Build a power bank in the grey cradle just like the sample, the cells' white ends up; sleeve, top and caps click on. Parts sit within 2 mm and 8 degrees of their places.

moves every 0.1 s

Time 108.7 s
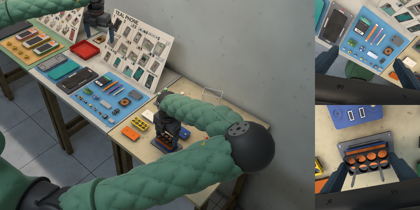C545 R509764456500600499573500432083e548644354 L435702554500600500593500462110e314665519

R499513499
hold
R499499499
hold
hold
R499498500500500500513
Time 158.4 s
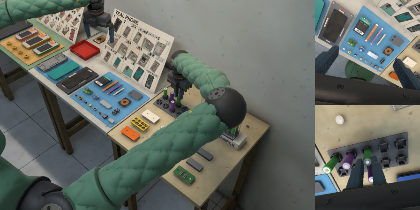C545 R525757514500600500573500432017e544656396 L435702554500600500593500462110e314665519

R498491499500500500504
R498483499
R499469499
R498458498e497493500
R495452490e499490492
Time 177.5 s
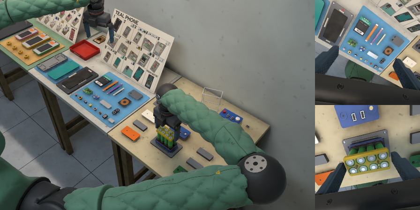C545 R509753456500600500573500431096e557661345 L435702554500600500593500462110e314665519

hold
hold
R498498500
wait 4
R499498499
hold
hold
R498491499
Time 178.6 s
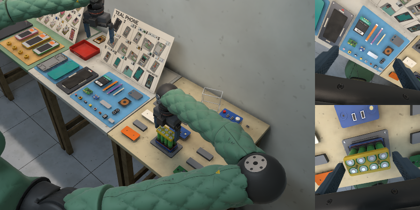C545 R509753456500600500573500431096e557661345 L435702554500600500593500462110e314665519

R496484500
R487479504e496490513
R475478508500499500504e493483523
R462489512e489478537
R455504515500499500500e486479548
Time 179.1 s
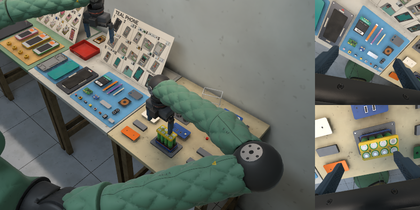C545 R499745460500600500573500432100e554654351 L435702554500600500593500462110e314665519

R452511516500498500500e484482554
R452512516e483484555
R453515515500499500500e482487556
R457519514501498500500
R466527511
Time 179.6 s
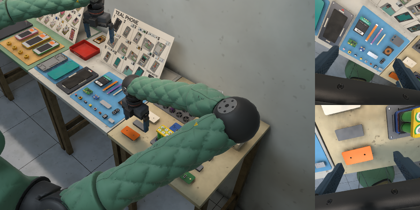C545 R475754469501600500575499434100e545645378 L435702554500600500593500462110e314665519

R479532507
R490528503500500501500
R496518500
R499507499
R499501499
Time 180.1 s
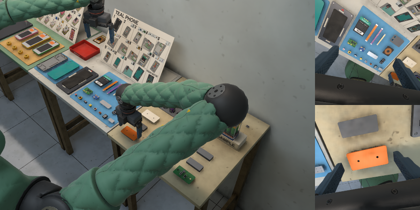C545 R469766471500600500576500435100e542647390 L435702554500600500593500462110e314665519

hold
hold
R499502499
R499506499e502509508
R499508499
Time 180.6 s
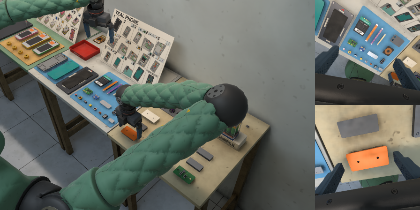C545 R469768471500600500576500435100e542648390 L435702554500600500593500462110e314665519

R499507499
R499503499
hold
hold
R498498499500500500476
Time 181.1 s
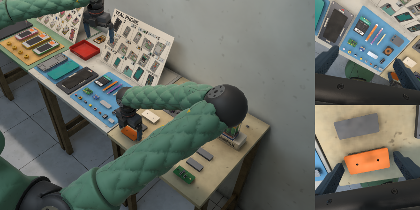C545 R469770471500600500576500435100e542649391 L435702554500600500593500462110e314665519

hold
R499499500
hold
hold
hold
hold
R499499499500500500504
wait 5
R499492500
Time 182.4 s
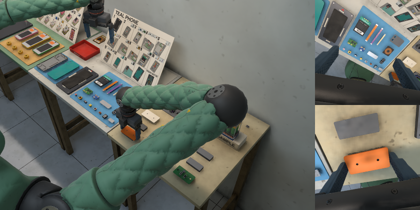C545 R469770471500600500576500435083e542649391 L435702554500600500593500462110e314665519

R500483499
R503470498
R508460496e505493478
R519458492500501500500e510498468
R531463488e514503460
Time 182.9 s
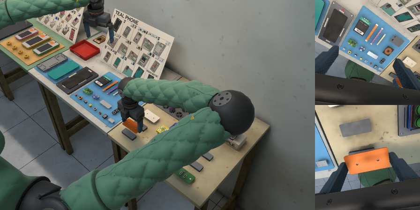C545 R474755469500600500575500434083e545645379 L435702554500600500593500462110e314665519

R540472485500502499500e517510457
R544479484
R546483484
R547485483500501500500
R543490483500502500500e512522466
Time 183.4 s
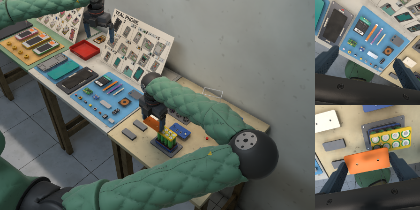C545 R497744460499600501574501433083e553653352 L435702554500600500593500462110e314665519

R539496485e510521473
R523505491499501499500e507515490
R509510497
R501508500
R499502500500500499500
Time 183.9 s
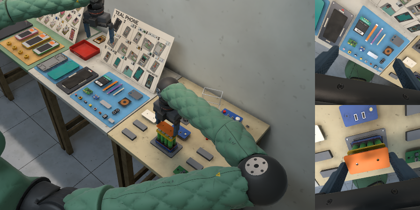C545 R509746456500600500573500432083e556660343 L435702554500600500593500462110e314665519

hold
hold
R498501498
R498504498
R498506499
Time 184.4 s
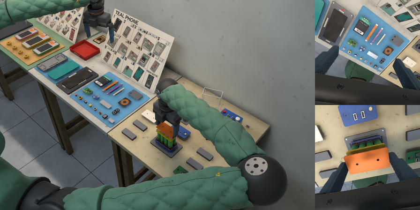C545 R509747456500600500573500432083e557660343 L435702554500600500593500462110e314665519

R499507500
R499506500
R499505499
R499502499
R499500499
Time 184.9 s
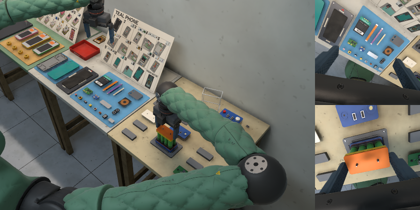C545 R509751456500600500573500432083e557661344 L435702554500600500593500462110e314665519

hold
hold
R498498499500500500513
hold
hold
hold
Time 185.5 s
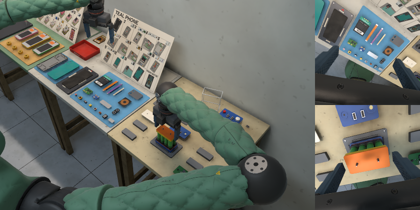C545 R509751456500600500573500432096e557661344 L435702554500600500593500462110e314665519

hold
hold
R499492500
R498485503
R492482515
R485485529500500500504
